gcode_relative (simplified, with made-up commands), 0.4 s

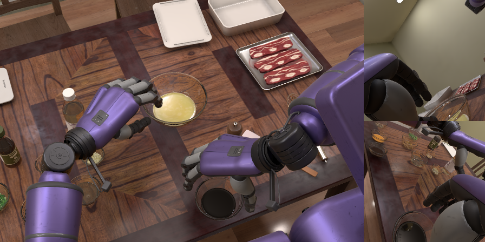R 463 206 100, 0 0 -100, 71 71 0, 157, tips 26 -10 217, 37 173 220, 7 174 219, -22 175 213, -49 174 184. L 768 309 155, 37 -65 -67, -34 58 -74, 40, tips 26 -49 217, 37 -115 219, 7 -115 219, -22 -116 213, -48 -120 191. Camera -104 537 1306, 56 -21 -80, -35 -94 0

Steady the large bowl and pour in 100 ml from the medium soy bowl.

T1 G91 G1 X-0.1 Y0.0 Z-34.6 A0.0 B0.0 C0.0 S156.7
T2 G91 G1 X0.0 Y0.0 Z0.0 A0.0 B0.0 C0.0 S39.6
